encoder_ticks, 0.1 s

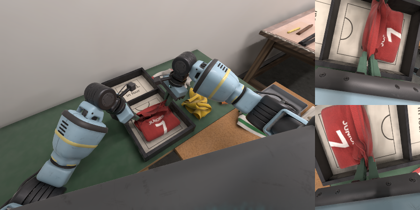R joints 65 30 -51 86 66 -91 -67, 521 -168 885, 0 27 -96, 95 29 9, 7. L joints 49 5 -39 94 39 -93 -24, 479 -17 886, 13 -42 -90, -95 -31 0, 6. Torso joints 483. Base. Head -15 52. Camera 130 -20 1398, 59 -16 -79, -26 -97 0
2787,2394,1472,3028,2796,1017,1290,7,2611,2105,1607,3116,2490,993,1769,6,483,0,0,2048,1877,2641

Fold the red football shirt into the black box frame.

2761,2448,1497,3145,2805,1010,1340,4,2591,2108,1595,3207,2468,960,1820,7,483,0,0,2048,1877,2640
